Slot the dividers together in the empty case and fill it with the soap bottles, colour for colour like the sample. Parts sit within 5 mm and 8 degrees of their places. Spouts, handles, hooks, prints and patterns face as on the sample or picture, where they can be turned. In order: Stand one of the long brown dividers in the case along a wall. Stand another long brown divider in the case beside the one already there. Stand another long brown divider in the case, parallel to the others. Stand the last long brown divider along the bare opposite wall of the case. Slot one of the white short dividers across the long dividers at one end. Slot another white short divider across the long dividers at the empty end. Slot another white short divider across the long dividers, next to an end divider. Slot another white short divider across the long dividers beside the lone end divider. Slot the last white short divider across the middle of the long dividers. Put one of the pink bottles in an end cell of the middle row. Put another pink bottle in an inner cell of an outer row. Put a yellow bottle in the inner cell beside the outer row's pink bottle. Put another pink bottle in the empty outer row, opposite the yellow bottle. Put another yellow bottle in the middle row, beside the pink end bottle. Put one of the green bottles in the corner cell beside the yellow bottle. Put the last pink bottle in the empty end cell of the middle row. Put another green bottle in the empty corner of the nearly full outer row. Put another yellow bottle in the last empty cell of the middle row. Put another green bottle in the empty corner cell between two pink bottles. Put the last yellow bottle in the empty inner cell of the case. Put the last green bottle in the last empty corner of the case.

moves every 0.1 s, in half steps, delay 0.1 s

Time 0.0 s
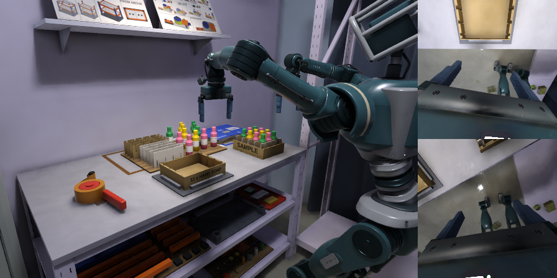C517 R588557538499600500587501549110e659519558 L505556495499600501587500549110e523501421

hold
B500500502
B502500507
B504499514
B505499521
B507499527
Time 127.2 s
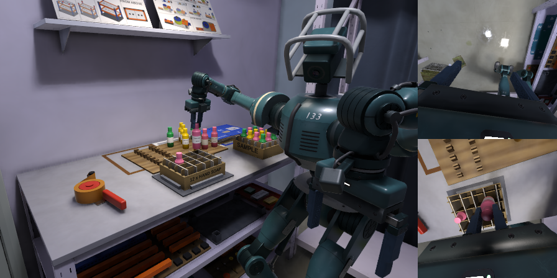C517 R483575534489598513575499566024e527543588 L553571336500600499454500589110e626517351

R506500478
R506500485
R506500485
R506498485
R515502463
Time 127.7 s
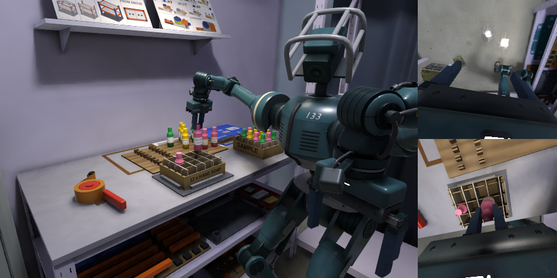C517 R485575527489598514574499567024e526533585 L553571336500600499454500589110e626517351

R527508434
R529514432
R520518454
R509514478
hold
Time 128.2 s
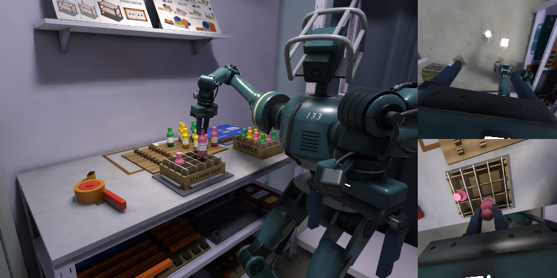C517 R491578514489598514574499567024e524518576 L553571336500600499454500589110e626517351

hold
R500508500
R500516500
R500520503
R500520503
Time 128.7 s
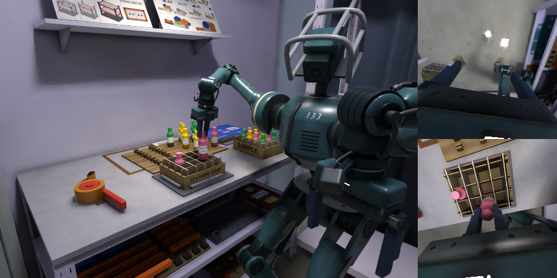C517 R491580513489598513574499567024e523518576 L552571336499600499454500589110e626517351

R500524500
R499526498
R500528500
R500528500
R500528500
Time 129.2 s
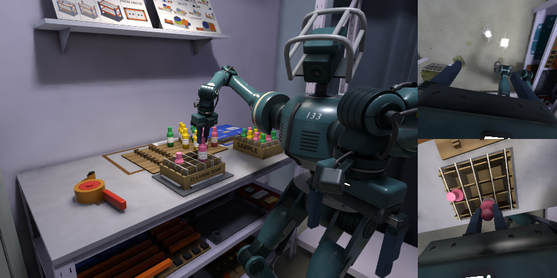C517 R491587513489598514574499567024e521520576 L552571336499600499454500589110e626517351

R500528500
R500530500
R500530500
R500530500
R500528500
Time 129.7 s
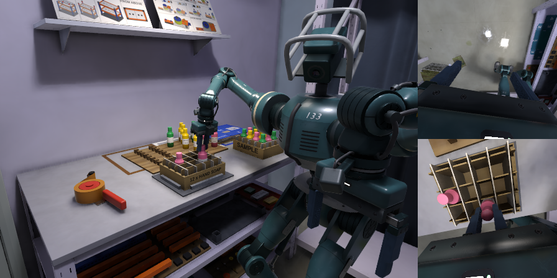C517 R491596513489598514574499567024e519522575 L552571336499600499454500589110e626517351

R500524500
R500518500
hold
hold
R500500500
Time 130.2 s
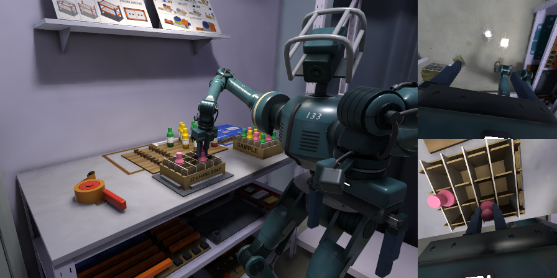C517 R491602513489598513574499567024e517523574 L553571336499600499454500589110e626517351

hold
hold
R500502500
R500506500
R500500500
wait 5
R500500500500500500511
hold
hold
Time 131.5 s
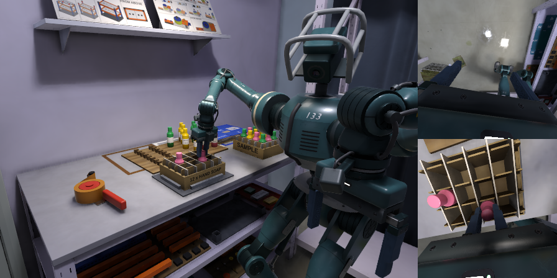C517 R491602513489598513574499567029e517523574 L553571336499600499454500589110e626517351

hold
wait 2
R500484500
R500464500
R501448504
R498440514499500498507
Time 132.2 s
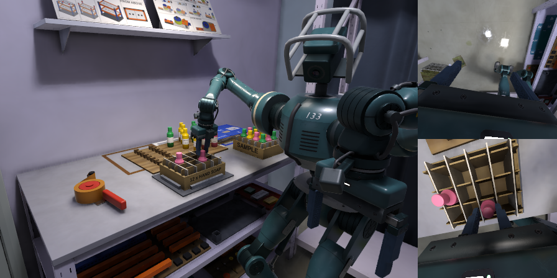C517 R491598513489598513574499567035e518522575 L552571336499600499454500589110e626517351

R495444539
R493456563498500497500
R494474558
R496490541499500498500
R497496532500502497500e509556518
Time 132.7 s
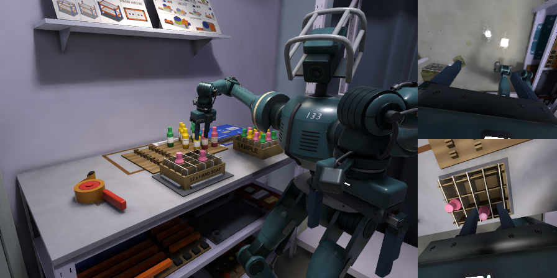C517 R490585524490599511574500567042e526536586 L553571336499600499454500589110e626517351

R498498530e520510513
R498496530500500500500e536470510
R498496530
R497496532499500498500
R494496558498500497500e566444507
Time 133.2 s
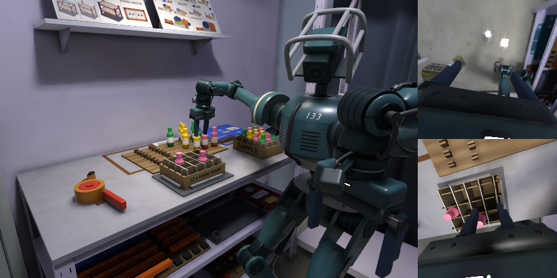C517 R489584532491599510574500567042e533537590 L553571336499600499454500589110e626517351

R490494586496500495500e585442508
R490496599495500496500
R489500600495500496500
R487504601495500496500
R489506600496500495500
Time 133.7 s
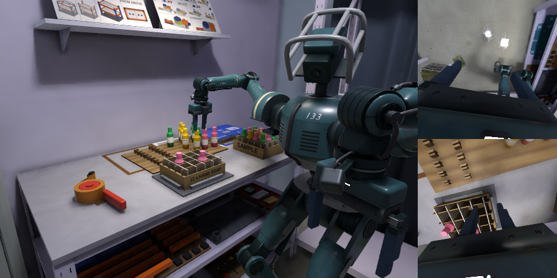C517 R486583554494600506574500567042e552527592 L553571336499600499454500589110e626517351

R490510599498500497500
R489512597498500497500
R489514597496500495500
R488518595495500496500
R488522590496500498500
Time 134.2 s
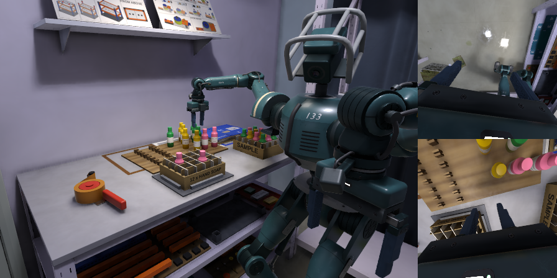C517 R483586582498600502574500567042e558527593 L553571336499600499454500589110e626517351

R490522579498500497500
R492522555
R494522532
R497512515
hold
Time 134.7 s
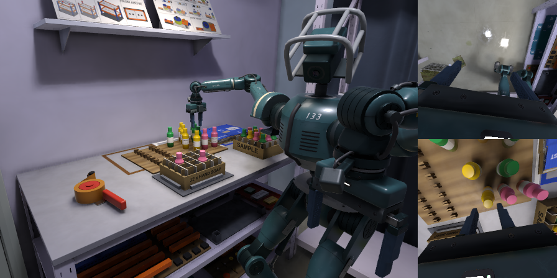C517 R480592600500600500574500567042e555530593 L552571336499600499454500589110e626517351

R499500498500500500500
hold
hold
hold
R502514499
R502528499
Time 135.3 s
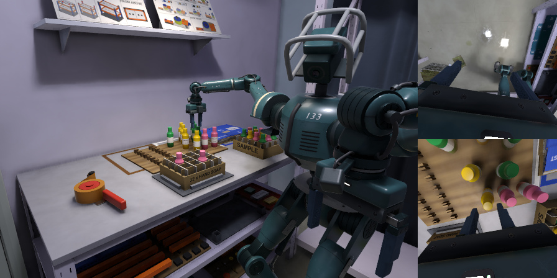C517 R480592601500600500574500567042e555530593 L553571336499600499454500589110e626517351

R501536502
R500536500
R500532500
R500526500
R500516500
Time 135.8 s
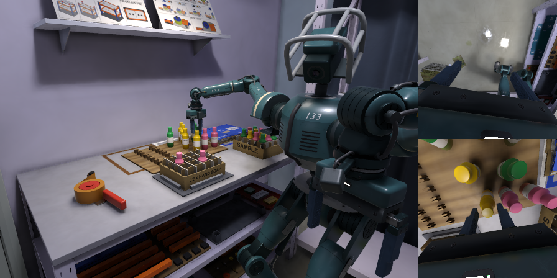C517 R480601601500600500574500567042e554532594 L553571336499600499454500589110e626517351

hold
hold
R500498500501500502479
hold
hold
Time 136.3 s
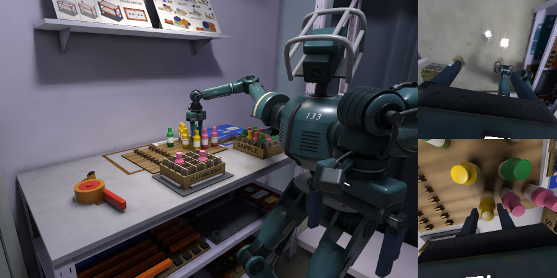C517 R480603601500600500574500567041e554532594 L553571336499600499454500589110e626517351

hold
hold
hold
R500500500500500500496
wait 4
R500482500
R500462500
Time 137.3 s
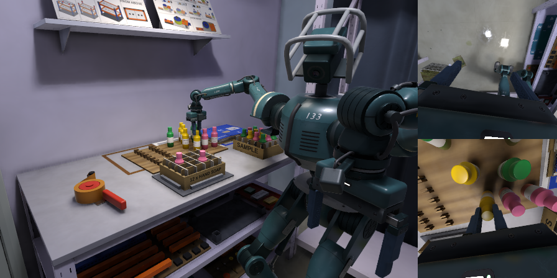C517 R480603601500600500574500567024e554532594 L553571336499600499454500589110e626517351

R500442497
R502430486
R502426460
R501428436e503490498
R502436420499498498500
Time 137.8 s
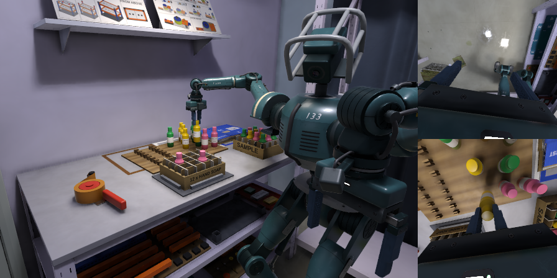C517 R481585595500600500574500567024e556528593 L553571336499600499454500589110e626517351

R501444413
R502450408499500498500
R502454405
R502458405
R502460405
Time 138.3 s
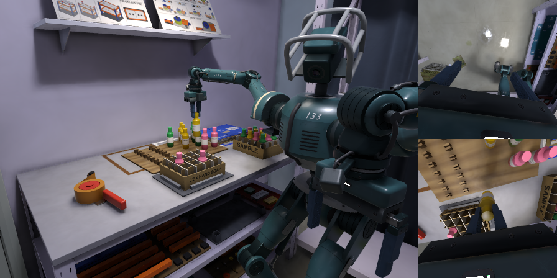C517 R481571570500600500574500567024e553526592 L553571336500600499454500589110e626517351

R501464400499500498500e465472481
R501468400e462462474
R502472398e456468473
R501476396e456466469
R501480396e458456459
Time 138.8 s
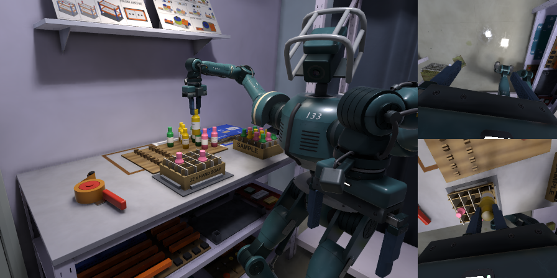C517 R482562542501600500574499567024e543519587 L553571336499600499454501589110e626517351

R501484393499500498500e461448449
R501494393e463446443
R501506396e459456443
R501524406e459470451
R500542422497498500500e463480455
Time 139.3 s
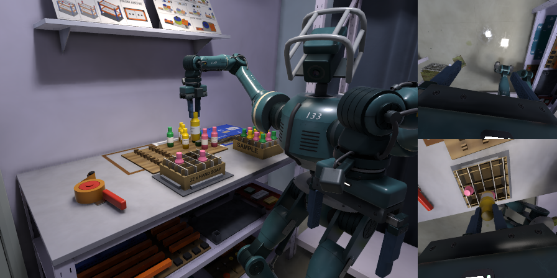C517 R483560514502600500574498567024e532506572 L552571336499600499454500589110e626517351

R498560451
R497572480
R496562495
R497544500
R500522500
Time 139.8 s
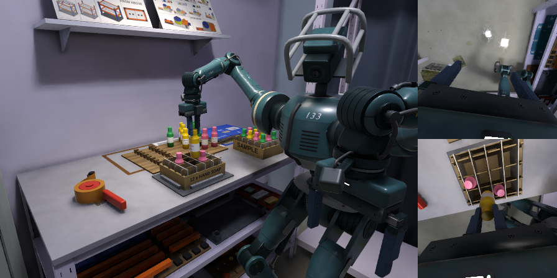C517 R483576505503600499574499568024e524505566 L552571336500600499454500589110e626517351

hold
hold
hold
R498508501
R497518502498500501500
R498522504
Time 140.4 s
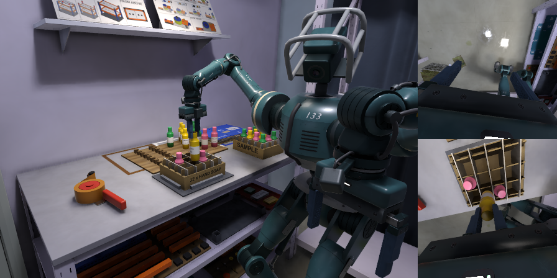C517 R483579505503600499574499568024e523506566 L553571336499600499454500589110e626517351

R500520503
R500522500
R498526501
R498528501
R500530500
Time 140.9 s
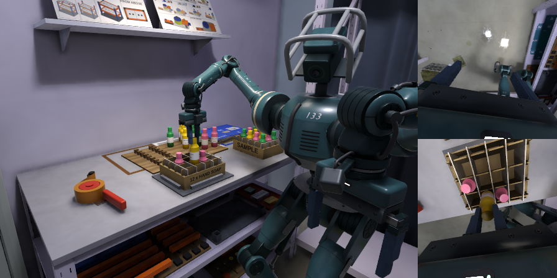C517 R482585506502600498574500568024e521508567 L553571336499600499454500589110e626517351

R500530500
R500530500
R499530498
R500530500
R500530500
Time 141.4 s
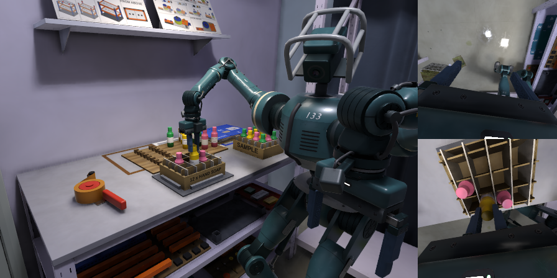C517 R482594506502600498574500568024e518510566 L553571336499600499454500589110e626517351

R500530500
R500526500
R500520500
R500510500
hold
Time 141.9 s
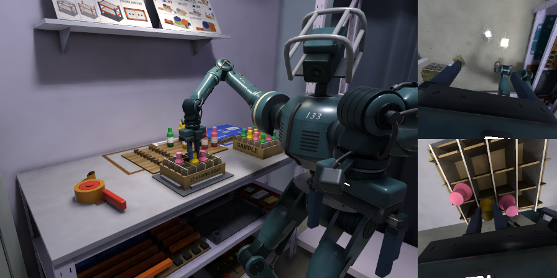C517 R482602506502600498574500568024e515512564 L552571336499600499454500589110e626517351

R500502500
hold
R500500500
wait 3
R500500500500500500511
hold
hold
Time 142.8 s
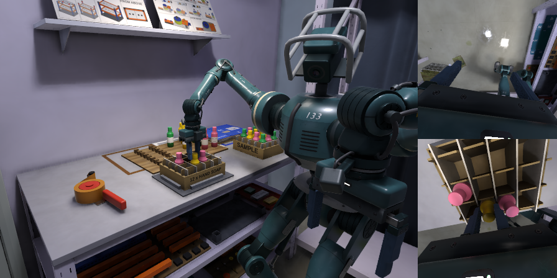C517 R482602506502600498574500568034e515512564 L553571336499600499454500589110e626517351

hold
hold
hold
R500484500
R500466500
R501456504
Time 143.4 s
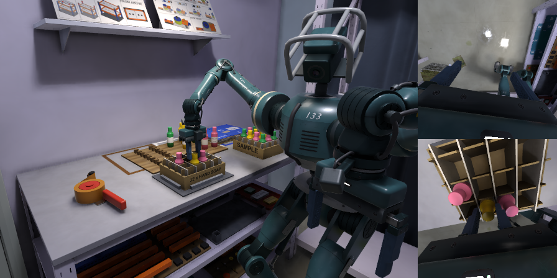C517 R482600506502600498574500568035e516512565 L552571336500600499454500589110e626517351

R501454514500500500507
R505460542
R507468571
R508476592500502500500e563536568
R511484603e572534563
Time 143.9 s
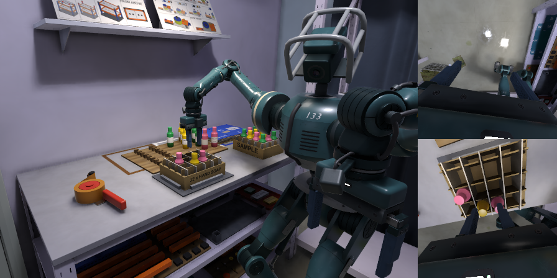C517 R483589514502600498574500568042e525514574 L553571336499600499454500589110e626517351

R512490604503500500500e576520550
R511494605e577500531
R510494608e577488519
R510496608e574486511
R512498607e565488506
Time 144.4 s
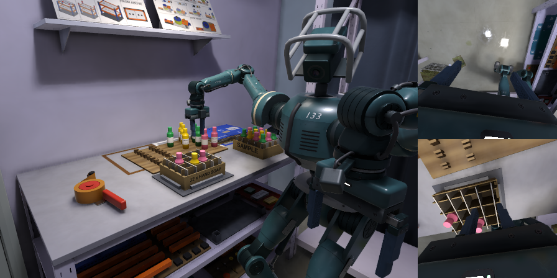C517 R486586542501600498574500568042e545518587 L553571336499600499454500589110e626517351

R510500608e556492504
R509502607
R509504607
R511504605
R511506605501500502500
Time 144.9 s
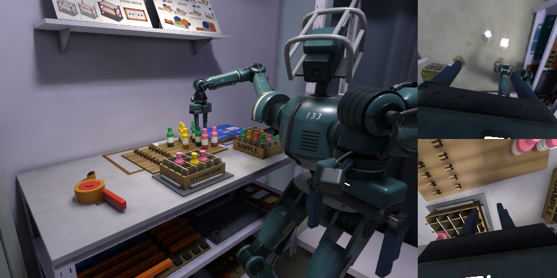C517 R488586572501600499574500568042e560517588 L553571336499600499454500589110e626517351

R511508605
R509510604
R509514597
R508518585
R506520564
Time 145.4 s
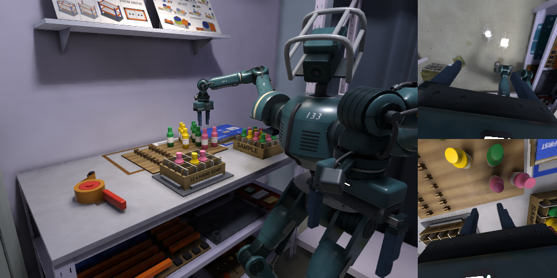C517 R491589600501600499574500568042e564520590 L553571336499600499454500589110e626517351

R502518539
R501510517
hold
hold
hold
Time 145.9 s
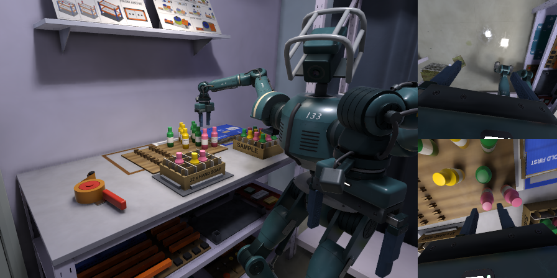C517 R492593610501600499574500568042e563523591 L553571336499600499454500589110e626517351

R499512498501500502500
R500526500
R500534500
R498536501
R498534501
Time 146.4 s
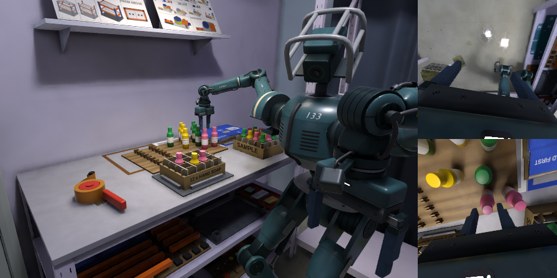C517 R492598610500600500574500568042e563524592 L553571336499600499454500589110e626517351

R500526500
R500514500
R500504500
hold
R500500500500502500479
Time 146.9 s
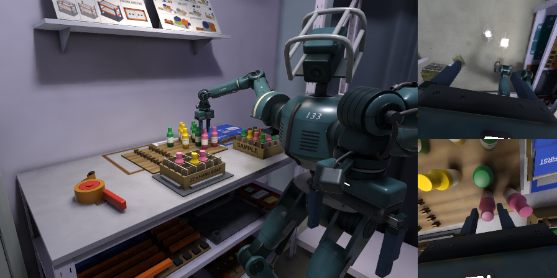C517 R492603610500600500574500568042e561525592 L553571336499600499454500589110e626517351

hold
hold
hold
hold
hold
R500482500500500500496
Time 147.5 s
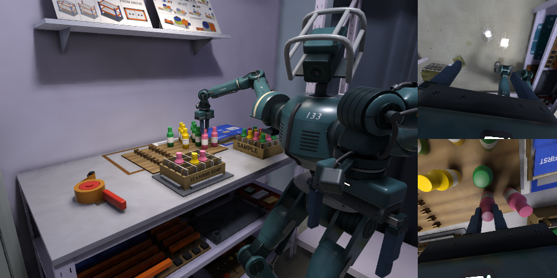C517 R492603610500600500574500567024e561525592 L553571336499600499454500589110e626517351

R502462499
R499444496
R497436487
R489436463
R481442436
